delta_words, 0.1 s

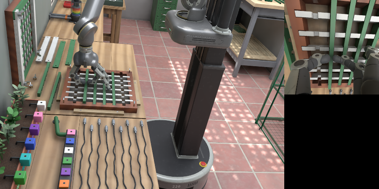R -165 781 1265, 5 100 0, 99 -5 10, 5, tips 0 -16 158, 30 106 170, 0 12 160, -30 106 171. Base. Camera 1600, 7 54 84, 99 -13 0

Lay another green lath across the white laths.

R down 6 tipright 1 close 4t500503499i500500500m500496498r500500500 B500500500
